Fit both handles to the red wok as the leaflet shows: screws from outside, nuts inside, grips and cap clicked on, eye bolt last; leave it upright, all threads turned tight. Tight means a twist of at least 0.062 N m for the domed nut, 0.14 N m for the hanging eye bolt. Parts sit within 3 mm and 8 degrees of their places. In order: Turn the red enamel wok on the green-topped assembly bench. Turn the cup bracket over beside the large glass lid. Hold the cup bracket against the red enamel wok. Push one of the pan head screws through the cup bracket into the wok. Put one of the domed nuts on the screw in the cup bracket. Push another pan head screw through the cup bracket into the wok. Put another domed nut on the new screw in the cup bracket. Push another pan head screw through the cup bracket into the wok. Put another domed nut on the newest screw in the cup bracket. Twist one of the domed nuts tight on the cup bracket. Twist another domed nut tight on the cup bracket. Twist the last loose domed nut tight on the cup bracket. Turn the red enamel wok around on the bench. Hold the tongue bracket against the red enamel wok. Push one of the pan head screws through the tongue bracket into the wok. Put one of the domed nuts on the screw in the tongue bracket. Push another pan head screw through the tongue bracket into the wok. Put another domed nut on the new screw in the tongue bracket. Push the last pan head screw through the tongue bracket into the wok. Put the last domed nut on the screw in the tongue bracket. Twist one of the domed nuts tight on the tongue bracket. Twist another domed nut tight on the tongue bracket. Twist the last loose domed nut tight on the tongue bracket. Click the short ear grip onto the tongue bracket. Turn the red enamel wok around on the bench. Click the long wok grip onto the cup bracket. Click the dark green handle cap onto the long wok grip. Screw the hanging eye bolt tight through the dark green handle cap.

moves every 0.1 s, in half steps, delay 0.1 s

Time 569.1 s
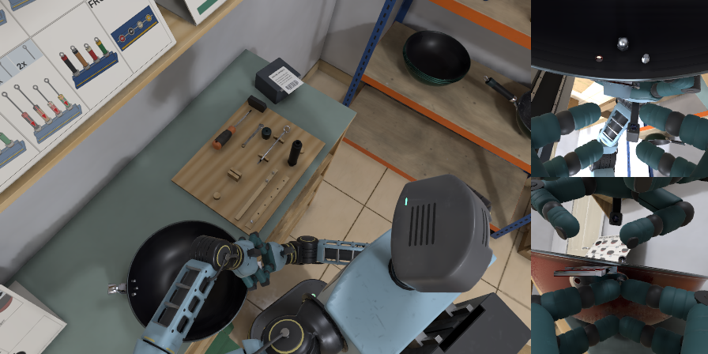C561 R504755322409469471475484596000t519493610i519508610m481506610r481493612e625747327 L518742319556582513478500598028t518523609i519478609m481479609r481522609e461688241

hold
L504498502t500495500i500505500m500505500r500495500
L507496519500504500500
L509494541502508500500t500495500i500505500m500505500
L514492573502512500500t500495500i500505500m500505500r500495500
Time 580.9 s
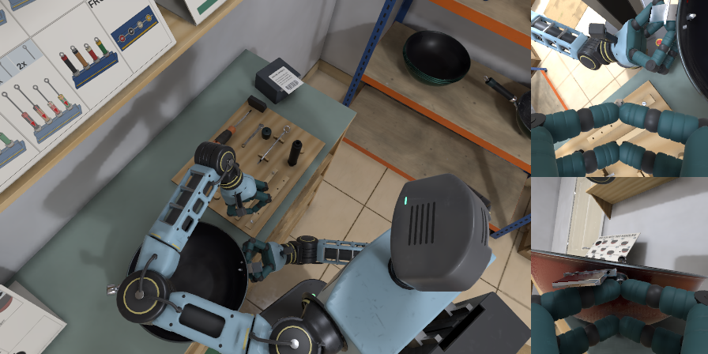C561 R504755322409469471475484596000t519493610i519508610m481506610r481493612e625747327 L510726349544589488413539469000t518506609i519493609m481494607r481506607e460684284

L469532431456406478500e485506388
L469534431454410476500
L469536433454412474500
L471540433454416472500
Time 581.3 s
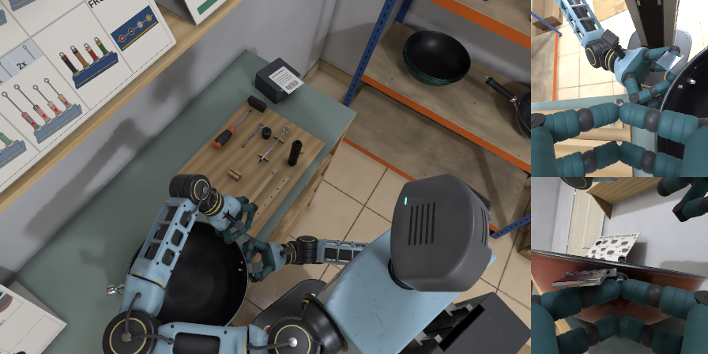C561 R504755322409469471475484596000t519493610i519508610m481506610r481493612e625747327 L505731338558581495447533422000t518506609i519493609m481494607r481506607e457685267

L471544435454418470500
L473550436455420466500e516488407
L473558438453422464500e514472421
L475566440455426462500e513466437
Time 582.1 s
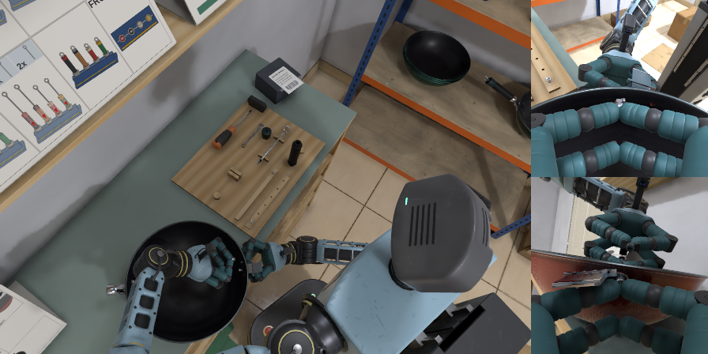C561 R504755322409469471475484596000t519493610i519508610m481506610r481493612e625747327 L497748320580557520532489406000t518506609i519493609m481494607r481506607e461681241

L520520498
hold
hold
hold
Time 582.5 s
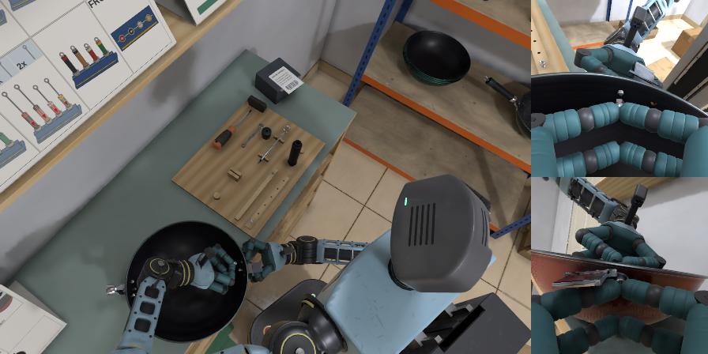C561 R504755322409469471475484596000t519493610i519508610m481506610r481493612e625747327 L499752318581554524539481410000t518506609i519493609m481494607r481506607e461681242

hold
hold
hold
L504500500
L506500500
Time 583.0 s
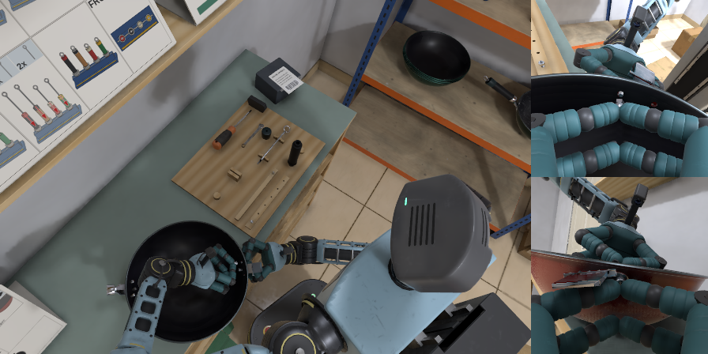C561 R504755322409469471475484596000t519493610i519508610m481506610r481493612e625747327 L499753319580554524539481410000t518506609i519493609m481494607r481506607e461681242

hold
L504498500
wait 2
R502498498
R500498498
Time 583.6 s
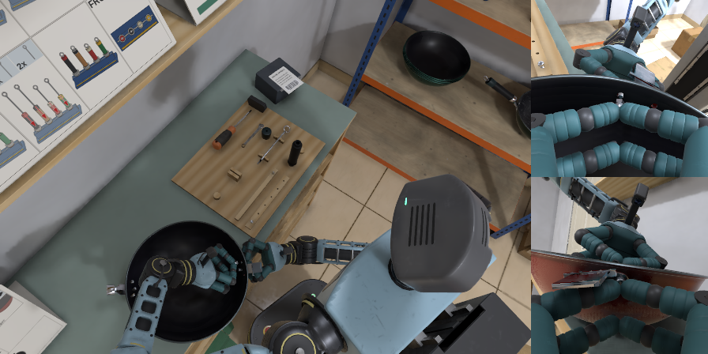C561 R504755322409469471475484596000t519493610i519508610m481506610r481493612e625747327 L500753319580555523539481410000t518506609i519493609m481494607r481506607e460681242

hold
hold
hold
R502498500 L506500500502498498500
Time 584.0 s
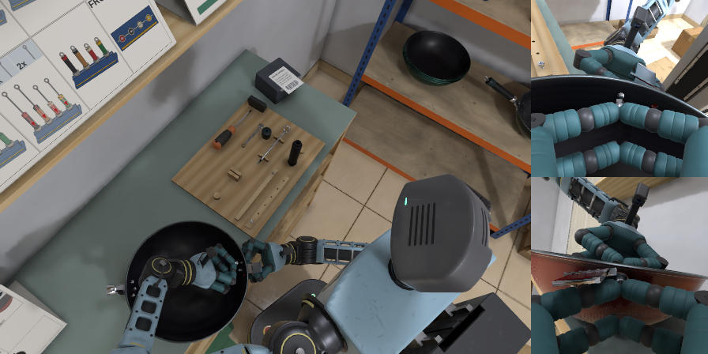C561 R503755322409469471475484596000t519493610i519508610m481506610r481493612e625747327 L500753319580555524539481410000t518506609i519493609m481494607r481506607e460681242

L510502501
L512502501504498498500
L512502501504498498500e505510492
L510500499502498498500
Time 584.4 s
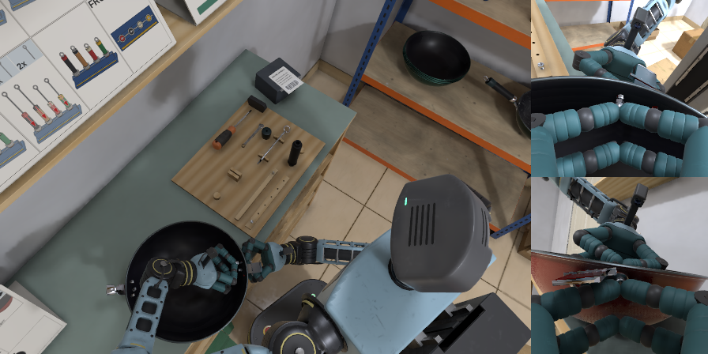C561 R503755322409469471475484596000t519493610i519508610m481506610r481493612e625747327 L501753319581554525540481410000t518506609i519493609m481494607r481506607e460681242

hold
hold
hold
L502500500
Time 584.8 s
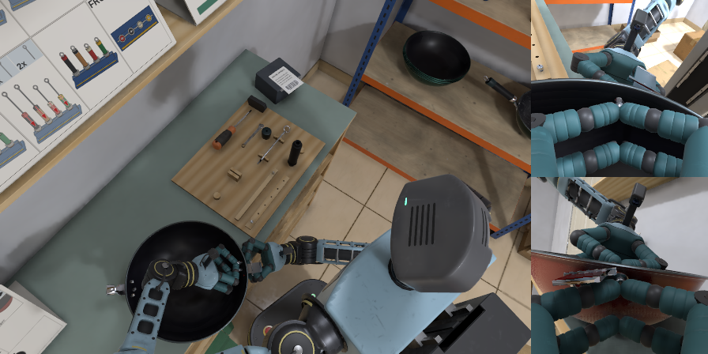C561 R503755322409469471475484596000t519493610i519508610m481506610r481493612e625747327 L502753319581553526540482410000t518506609i519493609m481494607r481506607e461682241

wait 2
L504500500
L506502500
hold
L506502500
L506502500
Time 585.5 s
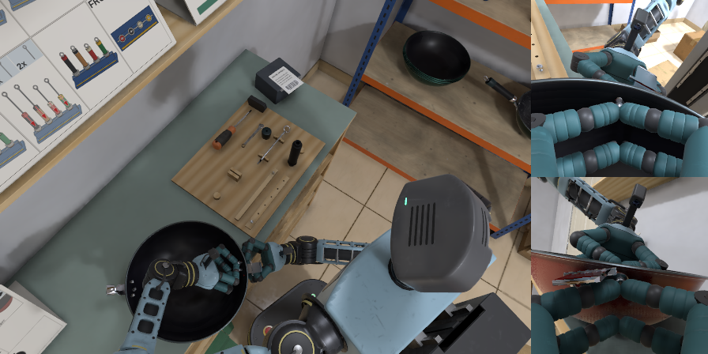C561 R503755322409469471475484596000t519493610i519508610m481506610r481493612e625747327 L502754319581553526540482410000t518506609i519493609m481494607r481506607e461682241

L506502500500502500500
L506502500498504498500
L506500500496506498500
L506500502496510496500
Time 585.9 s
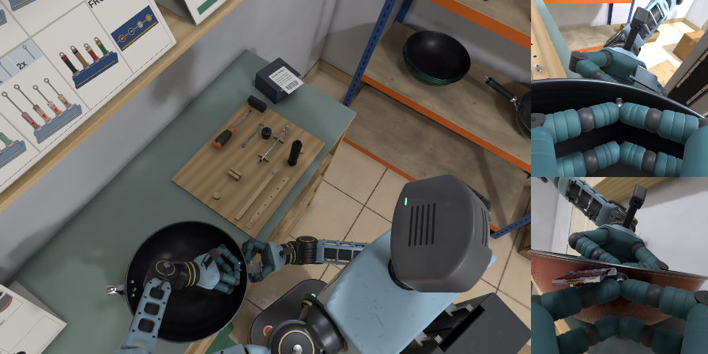C561 R503755322409469471475484596000t519493610i519508610m481506610r481493612e625747327 L502754319581552525540482410000t518506609i519493609m481494607r481506607e460682242

L504500502494510496500
L506500502494510496500
L504500504518516505500
L503500510557530519500
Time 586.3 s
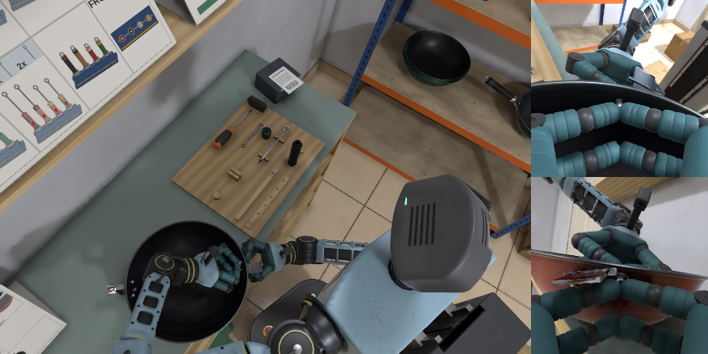C561 R503755322409469471475484596000t519493610i519508610m481506610r481493612e625747327 L503754319584551520535479409000t519507609i519493609m481494607r481506607e459682246

L501498516596544532500
L501496518619552540500
L502492520629554543500
L503488518633554543500
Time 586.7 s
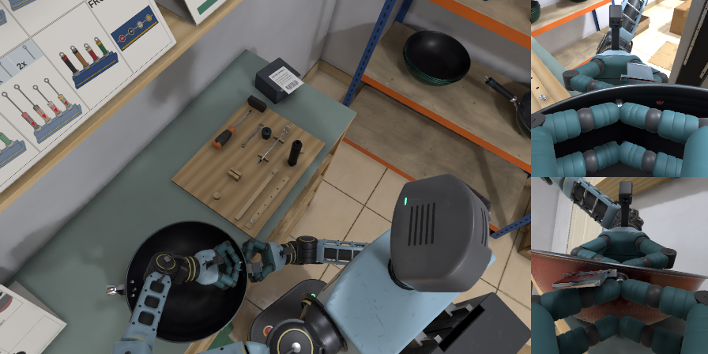C561 R503755322409469471475484596000t519493610i519508610m481506610r481493612e625747327 L502754322581553524516520403000t519507609i519493609m481494607r481506607e460683244

L505484516633554541500
L507480515635552537500
L509480511638552533500
L509478507638554531500
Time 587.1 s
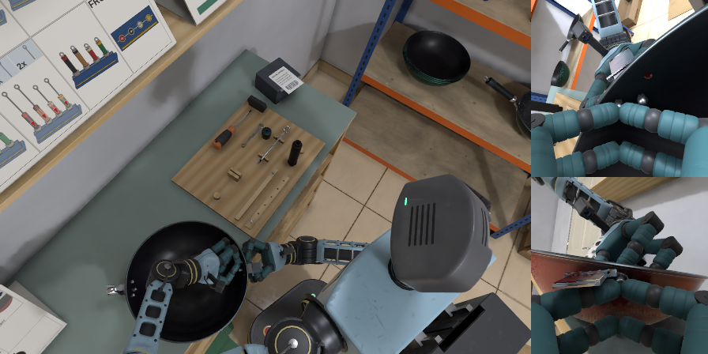C561 R503755322409469471475484596000t519493610i519508610m481506610r481493612e625747327 L502752324579549536483574435000t518507609i519493609m481494607r481506607e462685239

L512478501638556529500e497516514
L512478497638558527500e492516527
L513480493636562527500
L513482491636564529500
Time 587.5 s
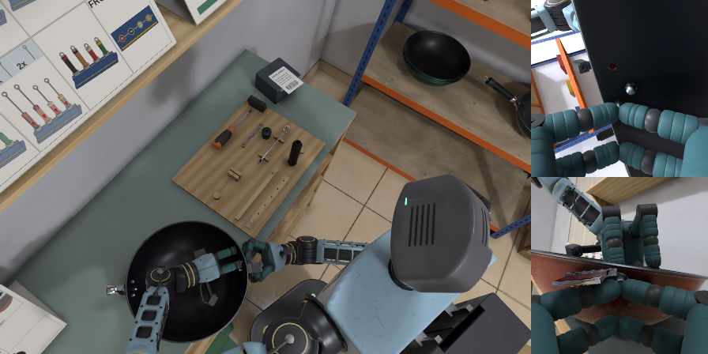C561 R503755322409469471475484596000t519493609i519508610m481506610r481493612e625747327 L504748325586530542459589521000t518507609i519493609m481494607r481506607e462687240

L515486487634564533500
L513488483632564535500
L514492481631562539500
L512496479629560541500
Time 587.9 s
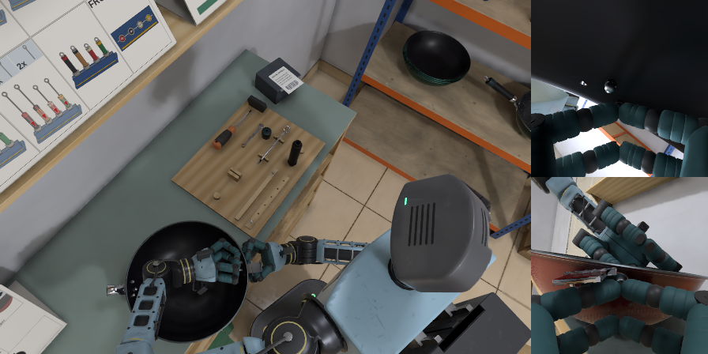C561 R503755322409469471475484596000t519493609i519508610m481506610r481493612e625747327 L505746323594519527467540586000t518506608i519492609m481494607r481506607e460691246

L510500479631560537500e497502514
L506506478632562529500e497504518
L502510480631566523500
L499512482629570518500
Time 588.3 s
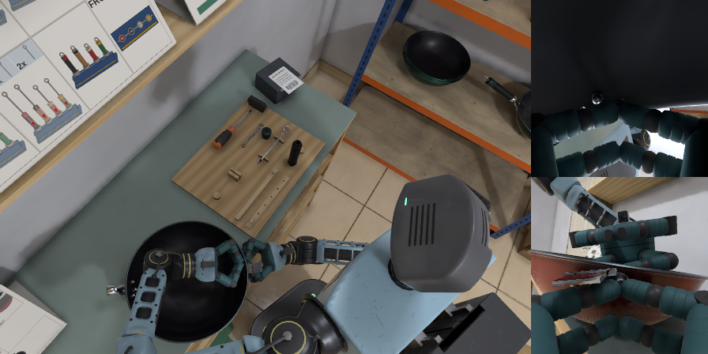C561 R503755322409469471475484596000t519493609i519508610m481506610r481493612e625747327 L507746320596526511498466594000t518506608i519492609m481494607r481506607e460691249

L497514486629568520500
L497516488628564524500
L497518492630558527500
L496520496630556527500
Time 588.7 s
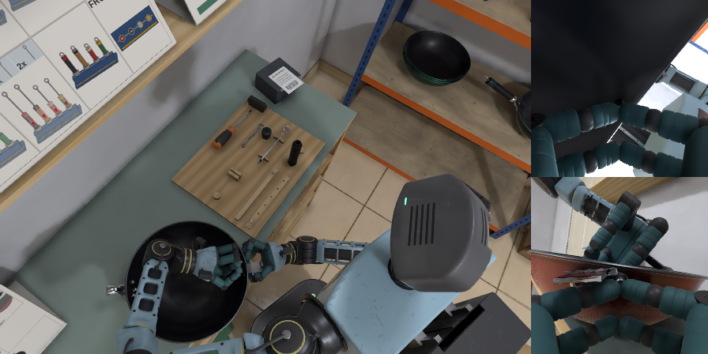C561 R503755322409469471475484596000t519493610i519508610m481506610r481493612e625747327 L506748317594533498529420552000t518506609i519492609m481494607r481506607e460693251

L496518500632554525500
L496520506637550523500e507490466
L498516506615538517500e507488468
L500510504575524510500
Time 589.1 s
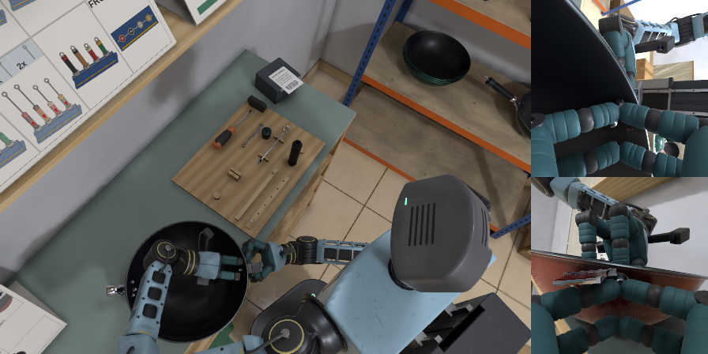C561 R503755322409469471475484596000t519493610i519508610m481506610r481493612e625747327 L504752317587549501547418466000t518507609i519493609m481494607r481506607e460692247

hold
hold
hold
hold
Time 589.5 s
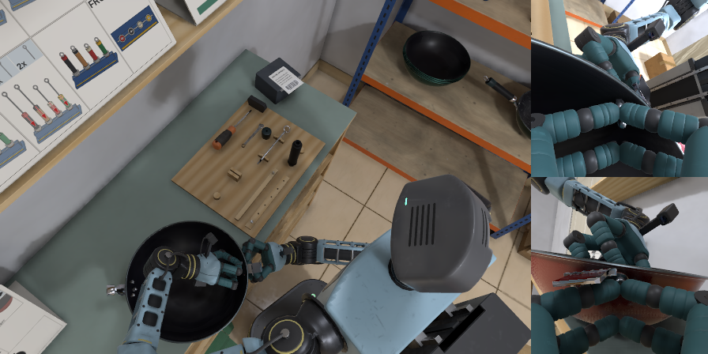C561 R503755322409469471475484596000t519493610i519508610m481506610r481493612e625747327 L504753317585551509545436437000t518507609i519493609m481494607r481506607e461691244

hold
L500498498
hold
hold
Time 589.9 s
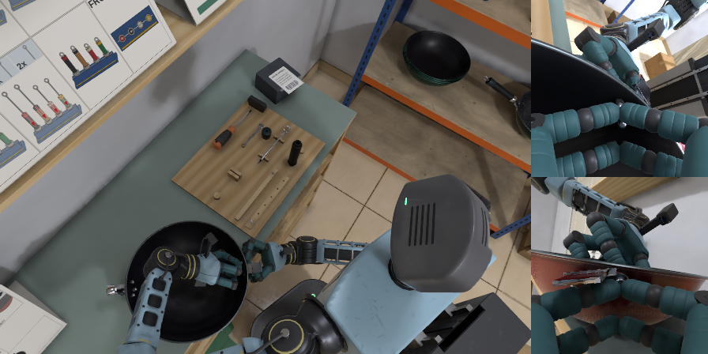C561 R503755322409469471475484596000t519493610i519508610m481506610r481493612e625747327 L504753317585551509545436437000t518507609i519493609m481494607r481506607e461691244

L500498500
hold
hold
hold
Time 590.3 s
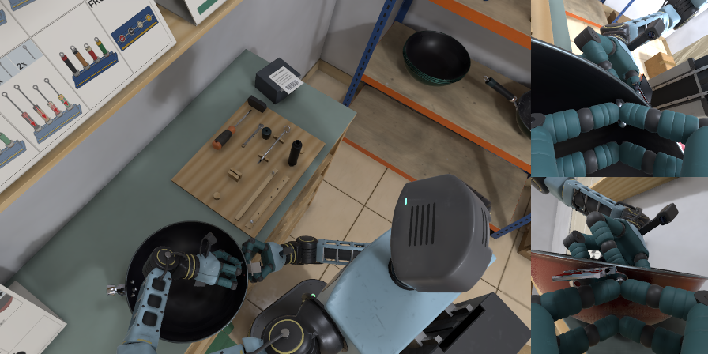C561 R503754322409469471475484596000t519493610i519508610m481506610r481493612e625747327 L504753317585551509545436437000t518507609i519493609m481494607r481506607e461691244

hold
L500498498
L498498498
hold
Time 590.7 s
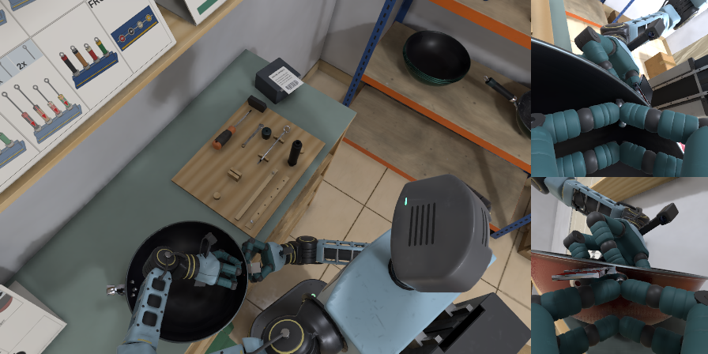C561 R503754322409469471475484596000t519493610i519508610m481506610r481493612e625747327 L504753317585552509545436437000t519507609i519493609m481494607r481506607e461691244

hold
Rt500503498i500495497m500498499r500501500 Lt500498498i500504497
Rt500501499i500498499m500499499 Lt500499499i500501499m500501499r500499499
Rt500499500i500501500m500501500r500499500 Lt500501500i500499500m500498500r500502500
Rt500496500i500504500m500504500r500497500 Lt500503500i500496500m500496500r500504500
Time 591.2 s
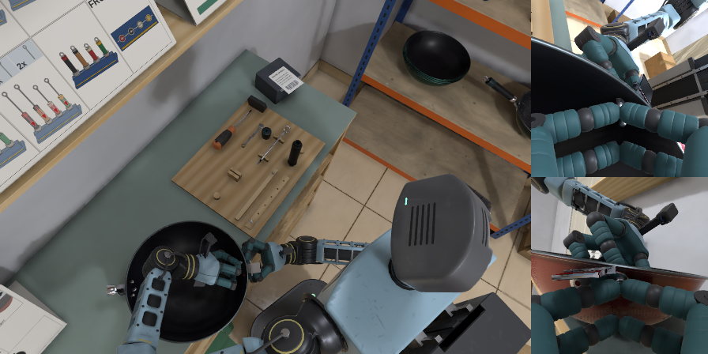C561 R503754322409469471475484596000t519493610i519508610m481506611r481493613e625747327 L503753317585552509545436437000t519507609i519493609m481494607r481507607e461691244

Rt500494500i500506500m500506500r500494499 Lt500506500i500494500m500494500r500506500
Rt500492500i500507500m500508499r500491498 Lt500515500i500485500m500485501r500515501
Rt500495499i500504499r500494497
Rm500503499 Lm500490501r500510501
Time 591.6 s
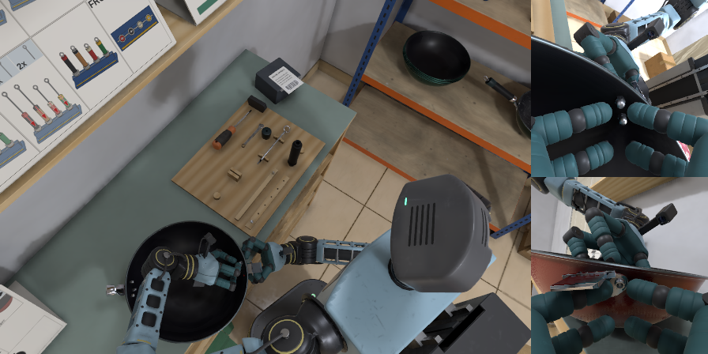C561 R503755322409469471475484596012t519486610i519514610m481513610r481487612e625747327 L503753317585552509545436437017t519517610i519483609m481484608r481516608e461691244

Ri500500499
Rr500500499
hold
hold
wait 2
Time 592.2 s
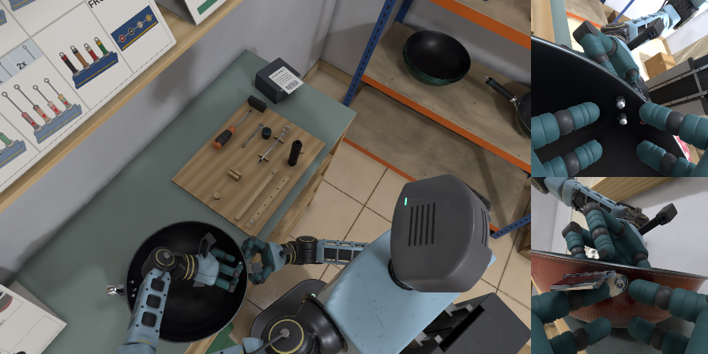C561 R503755322409469471475484596014t519485609i519515609m481515610r481485609e625747327 L503753317585551509545436437030t519523609i519477609m481478609r481523609e461691244

L502498500
R508500501 L496496498
R512502503 L490492495
R520506506 L485480493496498502500
R524508506 L485464493492496501500
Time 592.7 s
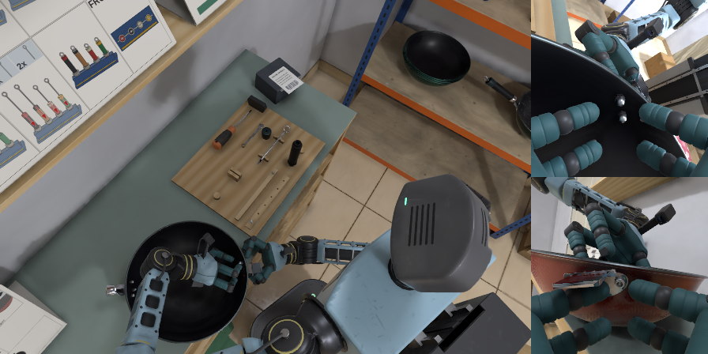C561 R504755322409469471475484596014t519485609i519515609m481515610r481485609e626747327 L502752317585552509545436437030t519523609i519477609m481478609r481523609e461691243

L492434495480490504500
R512502503 L502408498467482505500
R506500500 L512394499453474508500
L520398500445468510500
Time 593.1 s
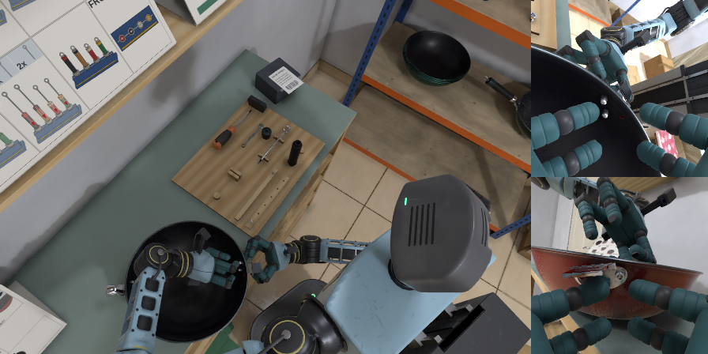C561 R506756323409469471475484596014t519485609i519515609m481515610r481485609e628747327 L500742316583555508551431449030t519523609i519477609m481477609r481523609e462687240

L526420502433458511500
L532446505425448514500
L534472505420440516500
L534488505420434518500
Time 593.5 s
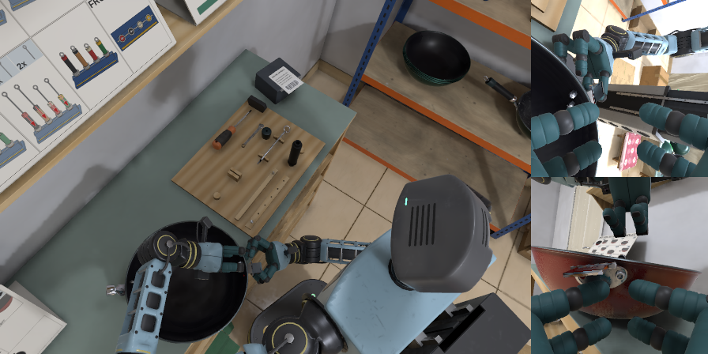C561 R507756323409469471475484596014t519485609i519515609m481515610r481485609e628747327 L504730316578563506563423490030t519523609i519477609m481477609r481523609e462684238

L536502503422428516500
L536510503424424516500
L538518503426418516500
L536522503431416514500
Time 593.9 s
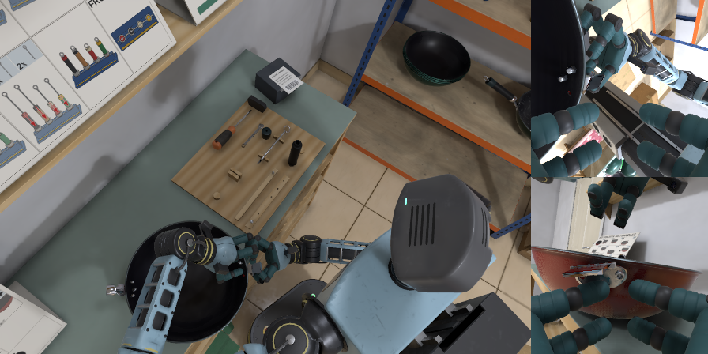C561 R507756323409469471475484596014t519485609i519515609m481515610r481485609e628747327 L509730317569572505562437547030t519523609i519477609m481477609r481523609e462683239

L536528505435412513500
L536534505439408511500
L538546503441406509500
L538556503445406506500e495502508
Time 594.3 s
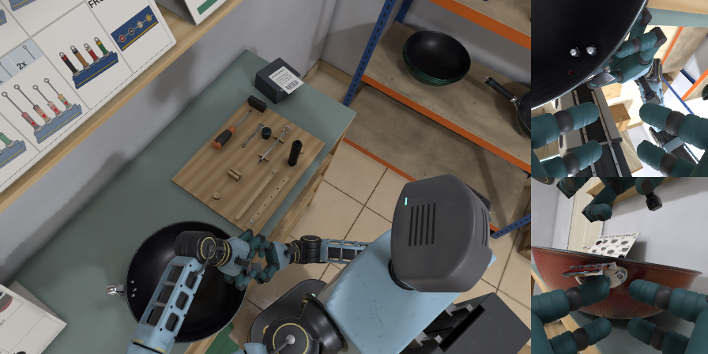C561 R507756323409469471475484596014t519485609i519515609m481515610r481485609e628747327 L513735318561579508537462585030t519523609i519477609m481477609r481523609e461683240

L532556503456418502500e497504510
L526550502468436501500e497506508
L516532499480460502500
L510516499
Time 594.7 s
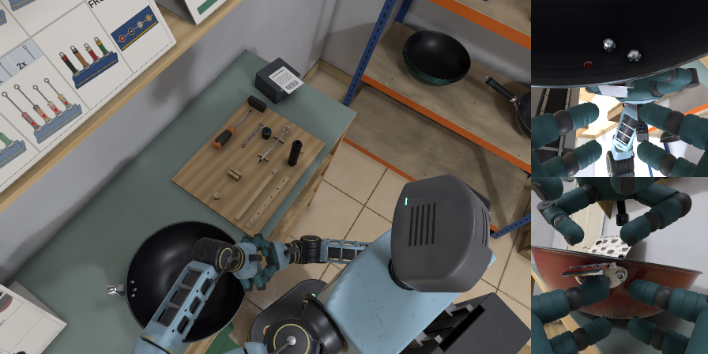C561 R507756323409469471475484596014t519485609i519515609m481515610r481485609e628747327 L518744319554583514493488599030t519523609i519477609m481477609r481523609e461684241

hold
L504500500500498500500
hold
hold
hold
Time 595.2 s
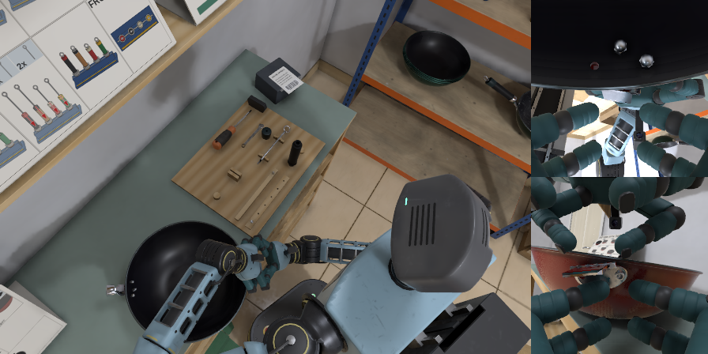C561 R507756323409469471475484596014t519485609i519515609m481515610r481485609e628747327 L519746319553584515485492599030t519523609i519477609m481477609r481523609e461685242

hold
hold
hold
hold
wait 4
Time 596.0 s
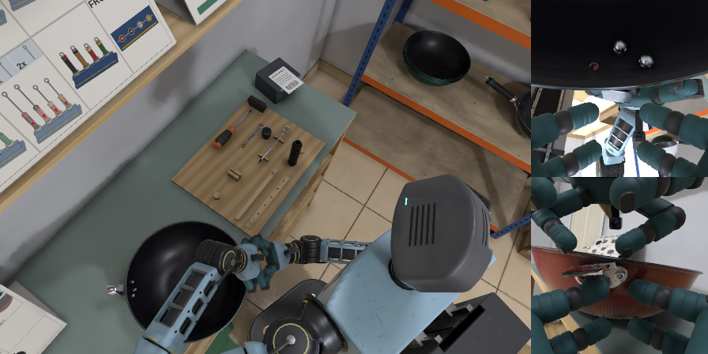C561 R507756323409469471475484596014t519485609i519515609m481515610r481485609e628747327 L519746319553584515485492598030t519523609i519477609m481477609r481523609e461685242

hold
hold
hold
hold
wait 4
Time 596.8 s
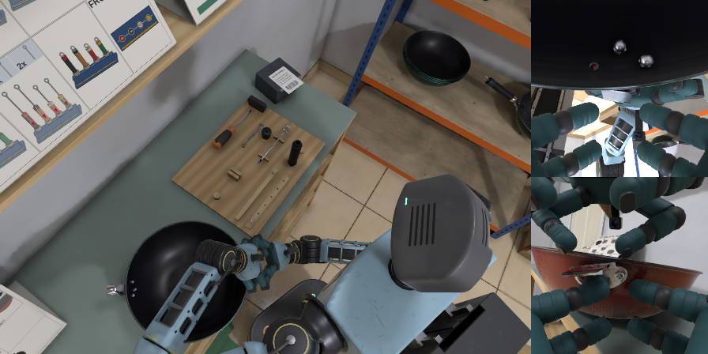C561 R507756323409469471475484596014t519485609i519515609m481515610r481485609e628747327 L519746319553584515485492598030t519523609i519477609m481477609r481523609e461685242

hold
hold
hold
hold
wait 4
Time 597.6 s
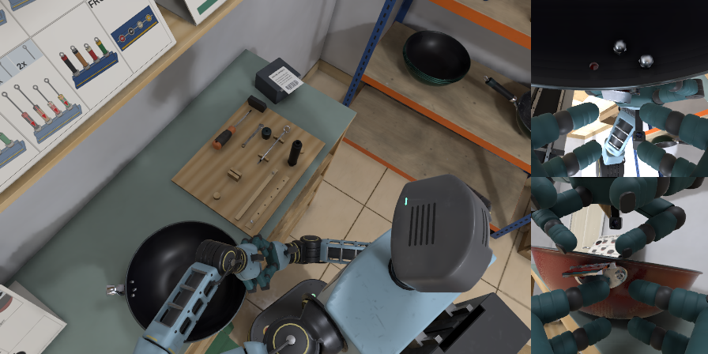C561 R507756323409469471475484596014t519485609i519515609m481515610r481485609e628747327 L519746319553584515485492598030t519523609i519477609m481477609r481523609e461685242

hold
hold
hold
hold
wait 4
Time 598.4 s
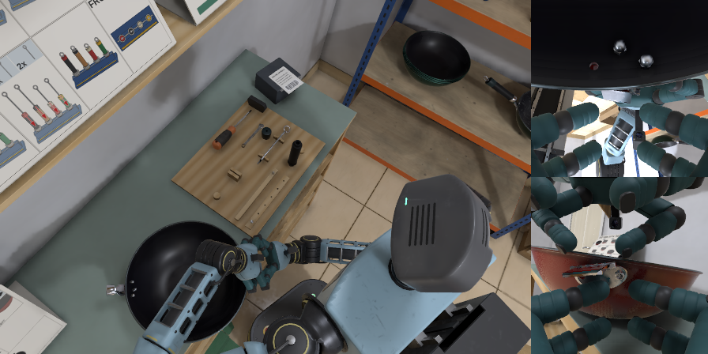C561 R507756323409469471475484596014t519485609i519515609m481515610r481485609e628747327 L519746319553584515485492598030t519523609i519477609m481477609r481523609e461685242

hold
hold
hold
hold
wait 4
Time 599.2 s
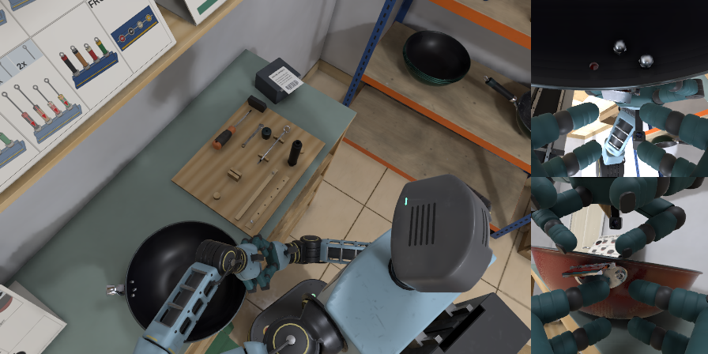C561 R507756323409469471475484596014t519485609i519515609m481515610r481485609e628747327 L519746319553584515485492598030t519523609i519477609m481477609r481523609e461685242

hold
hold
hold
hold
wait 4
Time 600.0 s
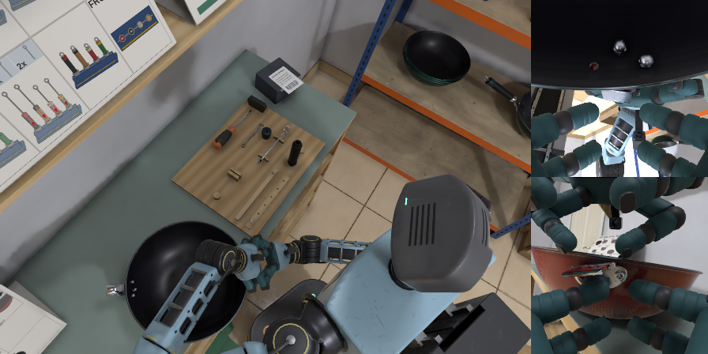C561 R507756323409469471475484596014t519485609i519515609m481515610r481485609e628747327 L519746319553584515485492598030t519523609i519477609m481477609r481523609e461685242

hold
hold
L504504498506502502500
L508510497512504503500
L510516497520506506500
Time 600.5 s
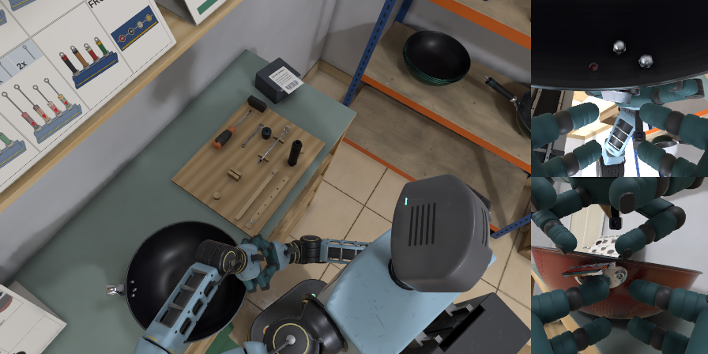C561 R507756323409469471475484596014t519485609i519515609m481515610r481485609e628747327 L519746319553584516485491598030t519523609i519477609m481477609r481523609e461685242

L510512497
L508508499510504503500
hold
hold
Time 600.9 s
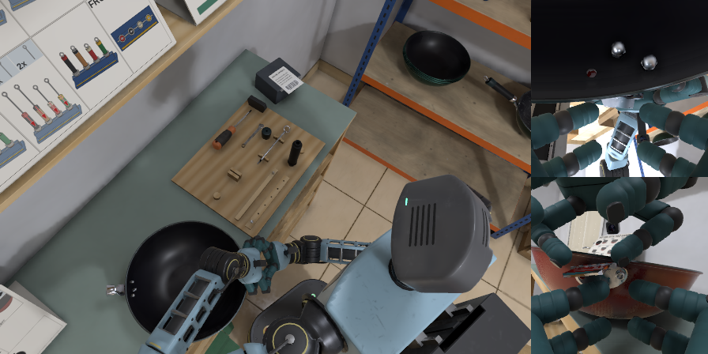C561 R507756323409469471475484596014t519485609i519515609m481515610r481485609e628747327 L520748318551583521488483598030t519523609i519477609m481477609r481523609e462685239

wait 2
R506500500 L504500498504500498500
R510500503 L504500498506502495500
R514502503 L506502496511506491500
R514502503 L508504497513506487500
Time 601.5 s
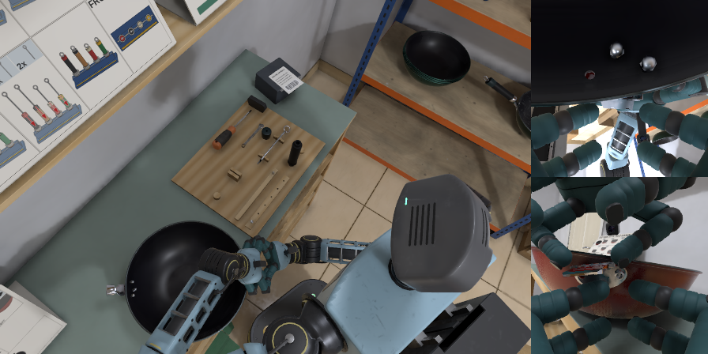C561 R507756323409469471475484596014t519485609i519515609m481515610r481485609e628747327 L520748319552583522488482598030t519523609i519477609m481477609r481523609e462685238

R512502503 L510508497511506489500
L510510499509504493500
L510510501504502496500
L510508503
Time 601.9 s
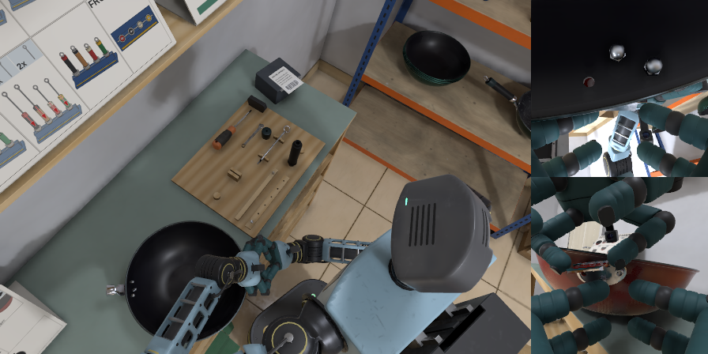C561 R508756323409469471475484596014t519485609i519515609m481515610r481485609e629747327 L521749318558578525490476597030t519523609i519477609m481477609r481523609e463685236

hold
hold
hold
hold
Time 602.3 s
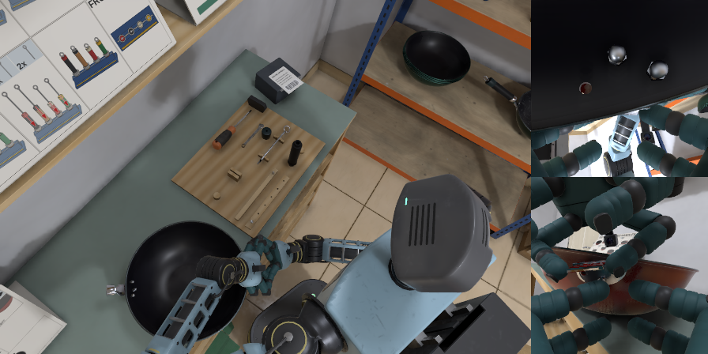C561 R508756323409469471475484596014t519485609i519515609m481515610r481485609e629747327 L522751319559577526490475596030t519523609i519477609m481477609r481523609e463686237

Lt500495500i500505500m500504501r500496501
hold
L502500500t500495500i500505500m500505501r500495501
Lt500500499i500501500m500505500r500495500
Lm500505500r500495500
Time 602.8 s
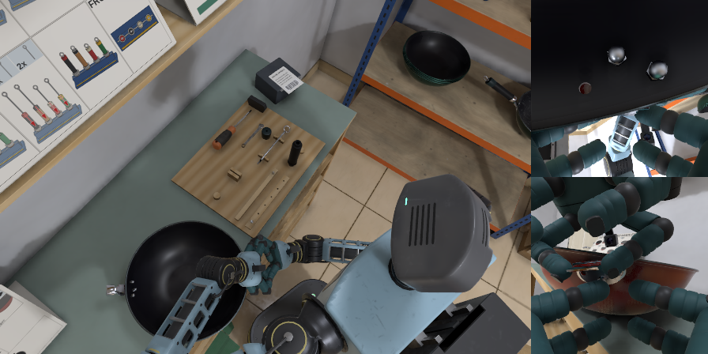C561 R508756324409469471475484596014t519485609i519515609m481515610r481485609e629747327 L522751319559577526490475596023t519519610i519480610m481482610r481519609e463686237

Li500500499m500505499r500495499
Lm500505500r500495500
Lm500505500r500495500
Lm500505500r500495500
